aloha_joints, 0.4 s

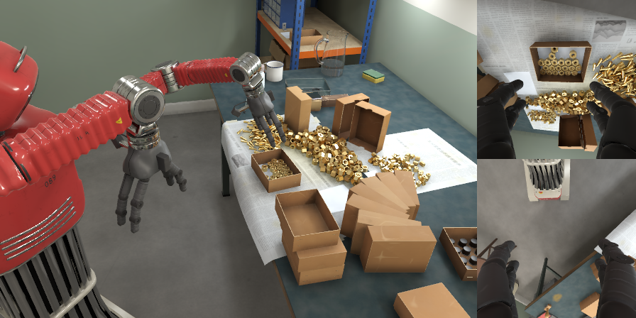R joints 134 2 -91 76 122 -98 -13, 464 84 306, 0 0 -100, 0 100 0, 126, tips 18 -74 147, 18 74 147, -18 74 147, -18 -74 147. L joints 103 96 -74 102 -101 92 144, 438 642 181, 29 22 -93, -75 65 -8, 105, tips 18 60 147, 18 -61 147, -18 -60 147, -18 60 147. Torso joints 275. Camera 964 -361 871, -45 69 -58, 84 54 0
[1.803, 1.681, -1.293, 1.788, -1.754, 1.613, 2.513, 0.83, 0.018, 0.060, 0.147, 0.018, -0.061, 0.147, -0.018, -0.060, 0.147, -0.018, 0.060, 0.147, 2.333, 0.030, -1.582, 1.335, 2.135, -1.706, -0.230, 1.00, 0.018, -0.074, 0.147, 0.018, 0.074, 0.147, -0.018, 0.074, 0.147, -0.018, -0.074, 0.147, 0.275]

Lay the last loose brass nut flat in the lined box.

[1.924, 1.720, -1.304, 1.841, -1.731, 1.728, 2.505, 1.00, 0.018, 0.074, 0.147, 0.018, -0.074, 0.147, -0.018, -0.074, 0.147, -0.018, 0.074, 0.147, 2.329, 0.031, -1.584, 1.337, 2.133, -1.703, -0.230, 1.00, 0.018, -0.074, 0.147, 0.018, 0.074, 0.147, -0.018, 0.074, 0.147, -0.018, -0.074, 0.147, 0.277]
